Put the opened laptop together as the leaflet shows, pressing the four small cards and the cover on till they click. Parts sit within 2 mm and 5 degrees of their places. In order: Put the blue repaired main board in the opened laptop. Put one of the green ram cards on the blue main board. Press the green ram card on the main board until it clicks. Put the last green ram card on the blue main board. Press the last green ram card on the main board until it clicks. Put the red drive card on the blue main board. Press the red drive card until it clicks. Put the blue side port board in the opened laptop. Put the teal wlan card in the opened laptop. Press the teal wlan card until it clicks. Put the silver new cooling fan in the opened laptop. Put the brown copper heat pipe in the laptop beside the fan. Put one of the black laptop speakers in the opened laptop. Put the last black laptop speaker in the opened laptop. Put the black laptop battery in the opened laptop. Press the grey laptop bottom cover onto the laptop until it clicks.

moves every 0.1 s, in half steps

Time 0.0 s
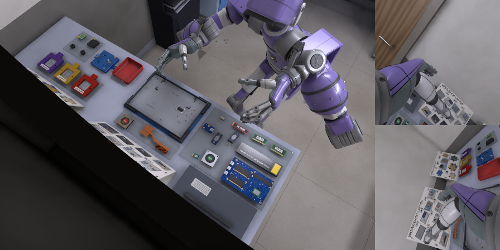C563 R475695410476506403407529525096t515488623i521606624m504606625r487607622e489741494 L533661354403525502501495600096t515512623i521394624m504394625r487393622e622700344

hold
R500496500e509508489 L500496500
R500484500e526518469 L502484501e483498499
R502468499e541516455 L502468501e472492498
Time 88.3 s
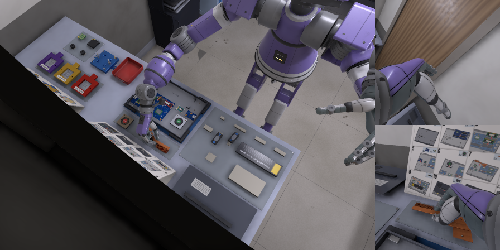C563 R453766365539587469443496418001t515535624i516557625m506544568r490540559e485714462 L573627310409524467465495593096t515512623i521394624m504394625r487393622e644679335

R500490500
R501476502m500500497r500501498
R502456506
R507442517t502510497m500500497r500501499e481474535
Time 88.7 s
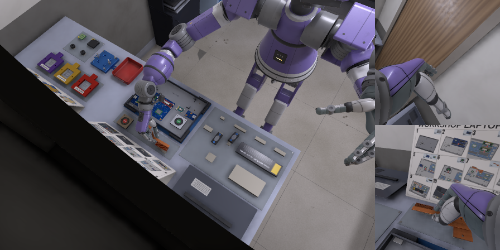C563 R453759365539587469443496418001t515535624i516557625m506544565r490542557e484712464 L573627310409524467465495593096t515512623i521394624m504394625r487393622e644679335

R519450544499502496500e482472568
R533470571498502494500
R539488584498502494500
R539502584496502495500
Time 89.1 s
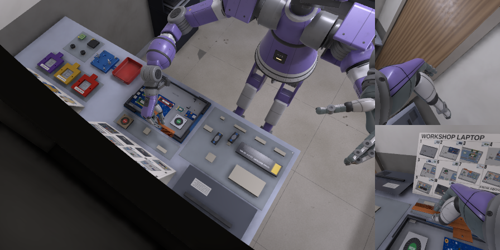C563 R461753381540586467442497419001t515535624i516557625m506544563r490542556e482706483 L573627310409524467465495593096t515512623i521394624m504394625r487393622e644679334

R532524566498502494500
R521540544
R511538524499500496500
R504528507
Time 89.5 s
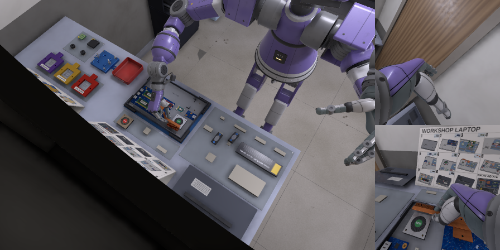C563 R465761389542584466441497419001t515535624i516557625m506544563r490542556e484703493 L573627310409524467465495593096t515512623i521394624m504394625r487393622e644679334

R500514500
hold
hold
hold
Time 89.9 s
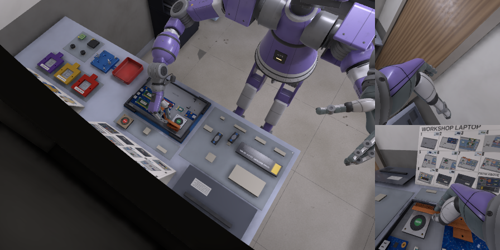C563 R465762389543584466441497419001t515535624i516557625m506544563r490542556e485705492 L573627310409524467465495593096t515512623i521394624m504394625r487393622e644679334

R500502500502502499500
R502506499502504499500
R502508499
R502508499500502500500
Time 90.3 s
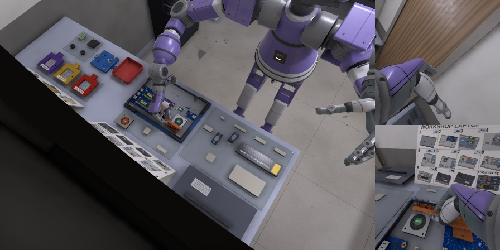C563 R465763389542584466439498420001t515535624i516557625m506544563r490542556e485705492 L573627310409524467465495593096t515512623i521394624m504394625r487393622e644679334

R500506500
R500504500
hold
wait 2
R500502500
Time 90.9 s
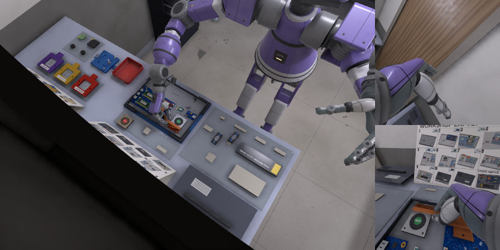C563 R465764389542584466439498421001t515535624i516557625m506544563r490542556e485706492 L573627310409524467465495593096t515512623i521394624m504394625r487393622e644679334

hold
R500502500
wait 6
Rt501505498i501495498
R500498500t500499500i500499500
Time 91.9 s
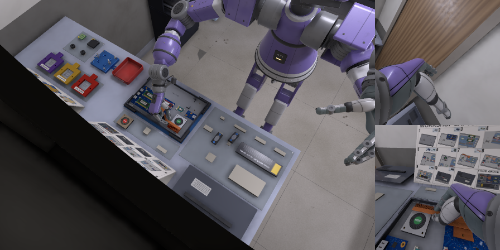C563 R465764389542584466439498421001t515535624i516557625m506544563r490542556e485706492 L573627310409524467465495593096t515512623i521394624m504394625r487393622e644679334

R500496500i500501500
R500494500t500499500i500502500
R500486500t500499500i499502500
R504474499t500497500i499503500
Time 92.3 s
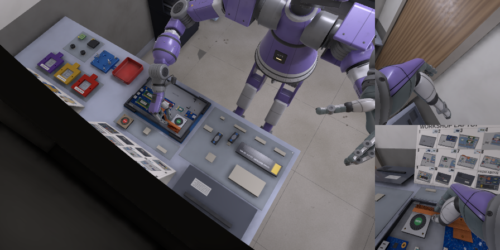C563 R465763389542584466439498421004t515533624i516559625m506544563r490542556e485705492 L573627310409524467465495593096t515512623i521394624m504394625r487393622e644679334

R521460494501500496500t500492500i499509500m500498503r500499504
R542450486500500492500t500486500i499514500m500499507r500498506
R565460475499500490500t500483500i500517500m500500505r500498506
R587474468498502486500t500482500i500518500m500500503r500499505
